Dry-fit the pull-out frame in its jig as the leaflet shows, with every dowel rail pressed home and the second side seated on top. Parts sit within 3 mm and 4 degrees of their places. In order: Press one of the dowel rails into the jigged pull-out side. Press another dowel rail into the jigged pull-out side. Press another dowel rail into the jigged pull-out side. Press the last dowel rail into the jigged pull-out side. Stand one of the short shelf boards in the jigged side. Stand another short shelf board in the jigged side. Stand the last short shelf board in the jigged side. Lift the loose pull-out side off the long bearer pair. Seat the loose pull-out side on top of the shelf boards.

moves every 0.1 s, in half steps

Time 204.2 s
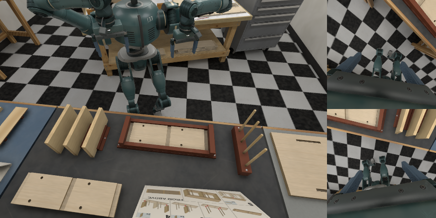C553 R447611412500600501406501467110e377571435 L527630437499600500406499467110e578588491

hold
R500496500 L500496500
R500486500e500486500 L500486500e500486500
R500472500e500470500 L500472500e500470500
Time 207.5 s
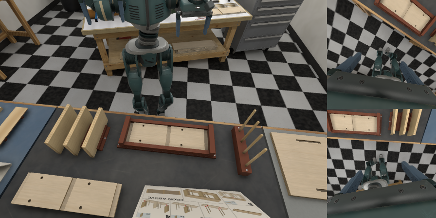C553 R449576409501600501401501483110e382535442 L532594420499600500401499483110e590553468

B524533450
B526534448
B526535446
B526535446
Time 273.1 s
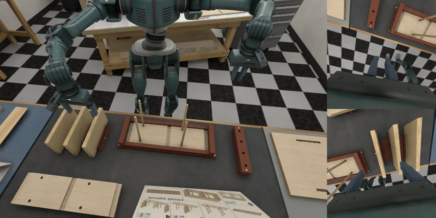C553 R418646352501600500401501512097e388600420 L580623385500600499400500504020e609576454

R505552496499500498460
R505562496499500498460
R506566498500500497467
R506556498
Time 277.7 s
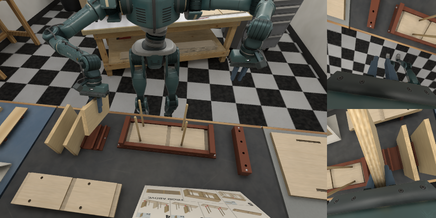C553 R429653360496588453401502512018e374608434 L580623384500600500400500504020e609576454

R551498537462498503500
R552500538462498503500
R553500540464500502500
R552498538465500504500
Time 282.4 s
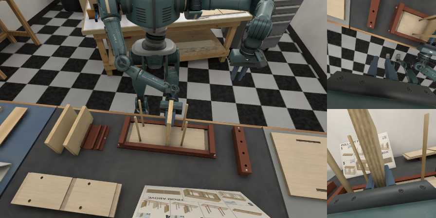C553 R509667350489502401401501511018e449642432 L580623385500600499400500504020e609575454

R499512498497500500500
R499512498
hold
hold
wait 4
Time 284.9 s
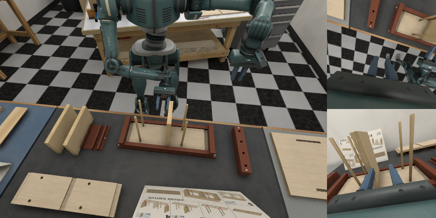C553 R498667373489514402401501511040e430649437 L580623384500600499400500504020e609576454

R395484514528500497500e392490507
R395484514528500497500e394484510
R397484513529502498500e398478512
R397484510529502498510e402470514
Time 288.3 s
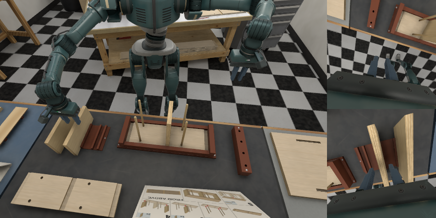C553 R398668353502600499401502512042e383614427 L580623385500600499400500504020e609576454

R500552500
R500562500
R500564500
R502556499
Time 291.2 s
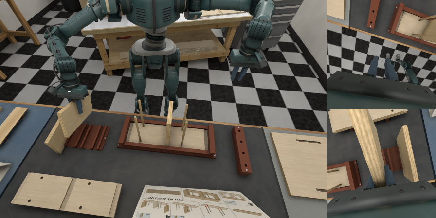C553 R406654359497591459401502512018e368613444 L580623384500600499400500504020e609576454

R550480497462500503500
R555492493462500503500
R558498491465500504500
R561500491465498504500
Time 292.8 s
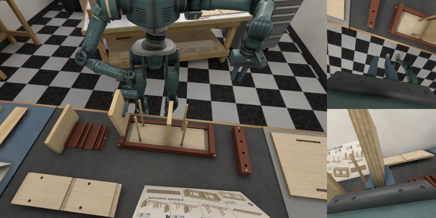C553 R454654354489511401401502511018e393643444 L580623384500600499400500504020e609576454

R527514502488498501500
R517512502493498500500
R510506500496500501500
R506502501
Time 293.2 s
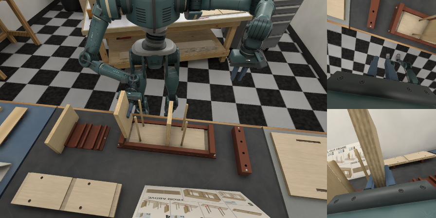C553 R458657355489506401401501511018e397645444 L580623384500600499400500504020e609576454

hold
hold
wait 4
R500502500
R500506500
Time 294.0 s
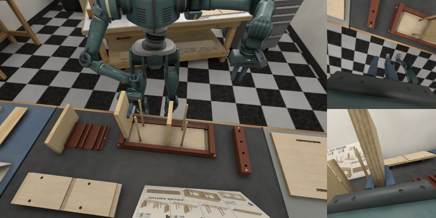C553 R458657355489506401401501511018e398645444 L580623384500600499400500504020e609576454

R500512500
R499518498
R497522500498500501500
R498524501
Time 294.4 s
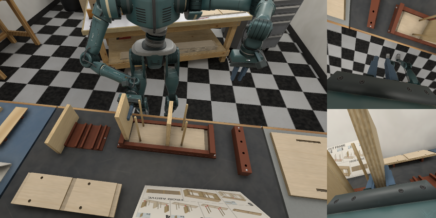C553 R457662354489506401401501511018e398646445 L580623384500600499400500504020e609576454

R497520500
R498514497
R498508497
R499504498497500500500
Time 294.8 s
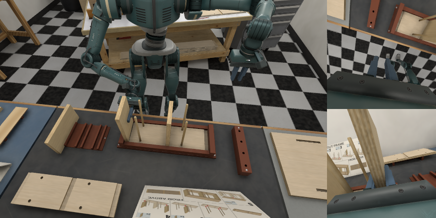C553 R457665354489506401401501511018e399647446 L580623384500600499400500504020e609576454

R498504501496500501500
R498506501493500500500
R498510501
R500510503496500501500
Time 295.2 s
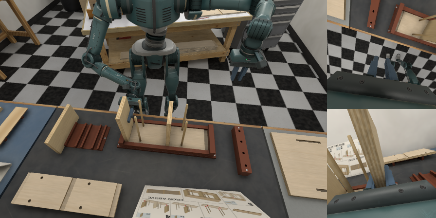C553 R457667355489503401401501511018e400648446 L580623385500600499400500504020e609576454

R500510503496500501500
R500508503496500501500
R500504500
R500504500
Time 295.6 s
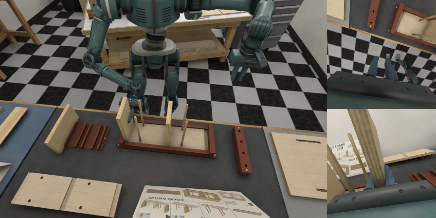C553 R457668355489501401401501511018e400649447 L580623385500600499400500504020e609576454

hold
hold
hold
hold
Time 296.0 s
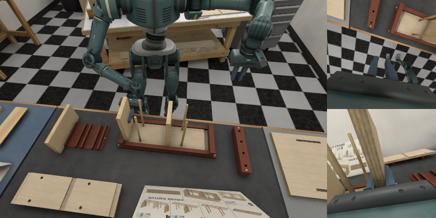C553 R457668355489501401401501511018e400649447 L580623385500600499400500504020e609576454

hold
hold
hold
hold
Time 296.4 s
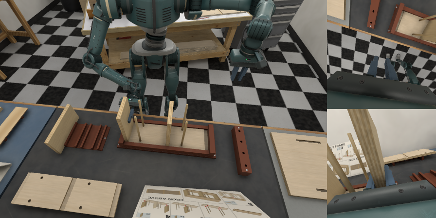C553 R457668355489501401401501511018e400649447 L580623385500600499400500504020e609576454

hold
hold
hold
hold
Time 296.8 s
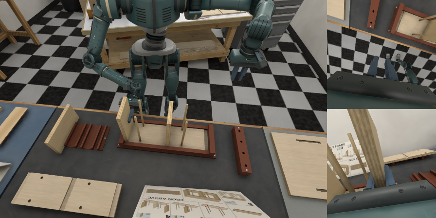C553 R457668355489501401401501511018e400649447 L580623385500600499400500504020e609576454

hold
hold
hold
hold
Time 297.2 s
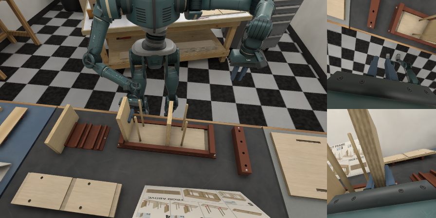C553 R457668355489501401401501511018e400649447 L580623385500600499400500504020e609576454

hold
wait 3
R500502500
R500500500500500500522
hold
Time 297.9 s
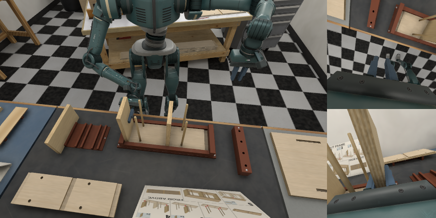C553 R457668355489501401401501511021e400649447 L580623385500600499400500504020e609576454

hold
R500500500
hold
hold
hold
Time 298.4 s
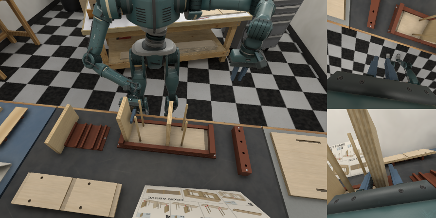C553 R457668355489501401401501511040e400649447 L580623384500600499400500504020e609576454

R502500509
R501500522
R504500542e488502514
R504500558e485504519
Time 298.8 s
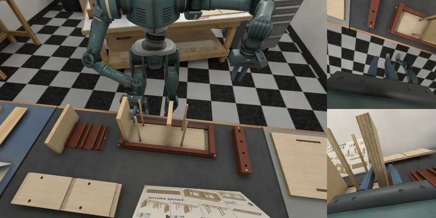C553 R458668362489501401401501511040e399649449 L580623384500600499400500504020e609576454

R501500567502500499500e480506530
R495498569506500498500e475502534
R479492559514500499500e462492529
R460488540522500499500e450480523
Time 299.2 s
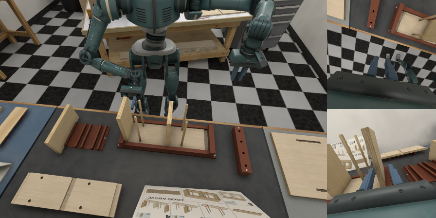C553 R455667376490509401401501510040e393649455 L580623385500600499400500504020e609576454

R443486524529502498500e439464516
R432482514533502497510e433450511
R431484505536500495500e432442506
R430488498536500495500e436436501
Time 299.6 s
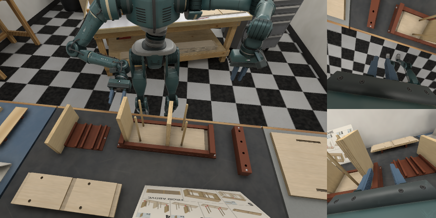C553 R440663378490534406401501511050e378639458 L580623385500600499400500504020e609575454

R430492490538500497500
R432498484538500497500
R433504478538500497500
R432506474538502497500
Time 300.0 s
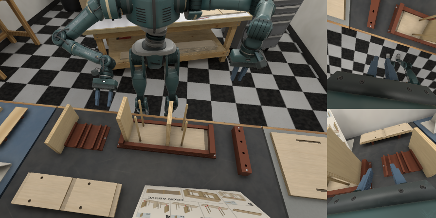C553 R425662374492558419401501511050e367624458 L580623385500600499400500504020e609576454

R431504472538502497500
R432504474538500497500
R433504475539500495500
R433502475538500494500
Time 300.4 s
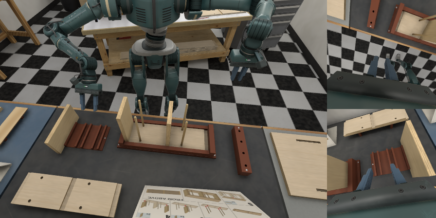C553 R410663368494579439401501511050e362613456 L580623385500600499400500504020e609576454

R435502477536500495500
R435500477538500497500
R435500477538500497500
R435498477538500497500
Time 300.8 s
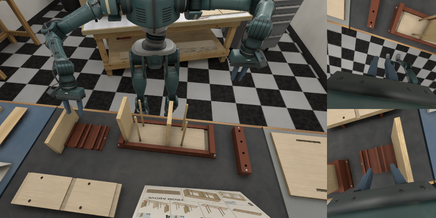C553 R396663362497593463401501512050e363610451 L580623384500600499400500504020e609576454

R436498476538500497500
R435496474536500495500
R437498477535502496500
R444500480530502497500
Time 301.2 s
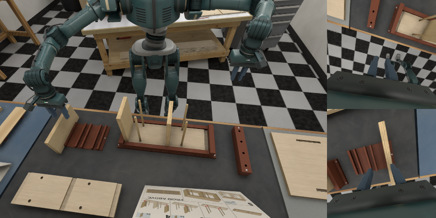C553 R382662357501599489401503512050e371611439 L580623384500600499400500504020e609576454

R458504484522500499500
R470508490516500501500
R482510496
R493510498
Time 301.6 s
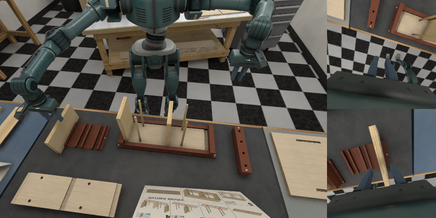C553 R377664355502600499401502512050e377609431 L580623384500600499400500504020e609576454

hold
hold
hold
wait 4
R500508500500500500492
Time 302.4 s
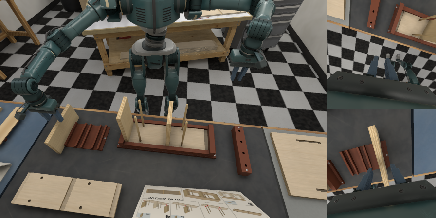C553 R377665355502600499401502512050e377610431 L580623384500600499400500504020e609576454

R500520500
R500538500
R500552500
R500562500e511514492
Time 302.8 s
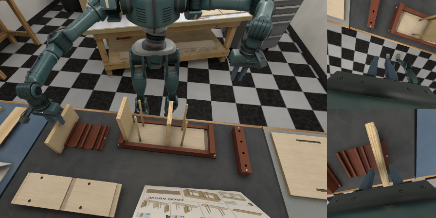C553 R377672355502600499401502512042e379612431 L580623385500600499400500504020e609576454

R499564498
R500556500
R500542500
R500526500
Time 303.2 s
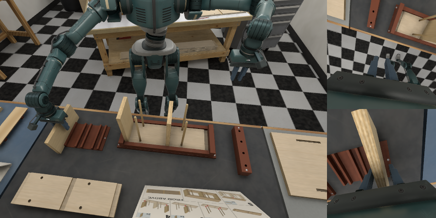C553 R377685355502600499401502513042e382616430 L580623384500600499400500504020e609576454

R500516500
hold
hold
R500500500502500499460
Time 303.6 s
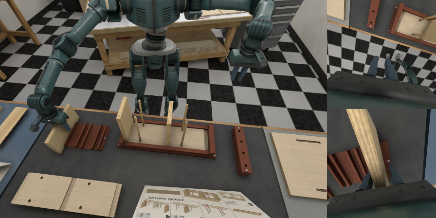C553 R377687355502600499401502513042e383616429 L580623384500600499400500504020e609576454

R500500500502500499460
R502500499500498500460
hold
hold
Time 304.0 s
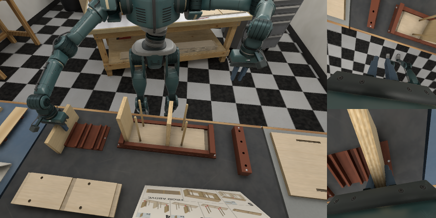C553 R377687355502600499401502512018e383616429 L580623385500600499400500504020e609576454

hold
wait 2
R500492500
R500482500
R502460503496500501500
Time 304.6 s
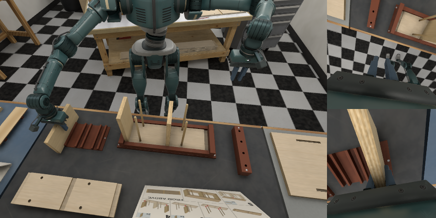C553 R377685355502600499401502512018e383616429 L580623384500600499400500504020e609576454

R505444506491502502500
R508428511484502502500
R514420515477500503500
R516414518471500502500
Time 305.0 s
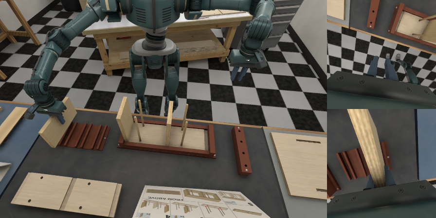C553 R378670357499599487401501512018e371612439 L580623384500600500400500504020e609576454

R520416523467500503500
R526428528462500503500
R534444532462500503500
R542466536464498502500
